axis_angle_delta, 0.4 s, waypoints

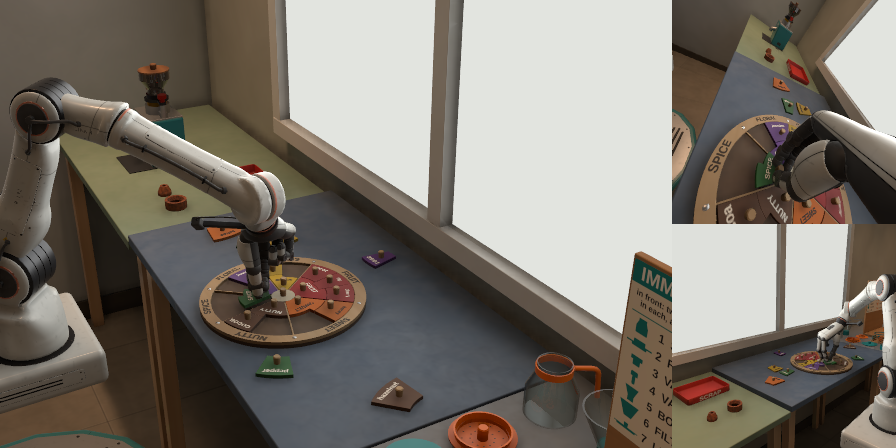R 488 -210 828, 0 0 -100, 49 87 0, 4, tips 21 53 176, 34 78 178, 9 78 178, -15 60 82, -31 59 74. Base. Camera -122 -1614 1696, 44 78 -43, 87 -50 -1

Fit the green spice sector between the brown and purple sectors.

position: 0.3 -0.1 -0.8; rotation: -0.43 -0.48 -0.76 0.1; gripper: 0.0; thumb: 0.1 0.5 -0.1; index: 0.0 -0.2 -0.1; middle: 0.0 -0.3 -0.1; ring: 0.0 0.0 0.0; little: 0.1 0.0 0.0
base: 0.0 0.0 0.0
